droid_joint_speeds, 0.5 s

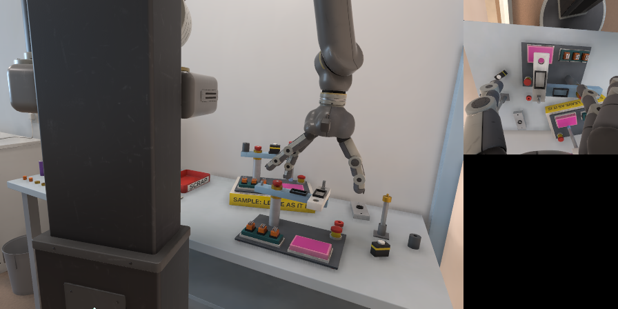R joints 76 33 11 130 -22 23 -134, 221 -354 187, 0 3 -100, 23 97 3, 149, tips 0 -88 177, 30 125 157, 0 85 179, -30 125 157. Torso joints 914. Base. Camera -499 -290 385, 95 22 -21, 23 -97 4

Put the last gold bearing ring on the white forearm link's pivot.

[-0.50, -0.41, -0.07, 0.27, 0.38, 0.10, 1.04, 0.25, 0.000, 0.017, 0.000, 0.000, 0.000, 0.000, 0.000, -0.032, 0.000, 0.000, 0.000, 0.000, 0.000, 0.000, 0.000, 0.000]
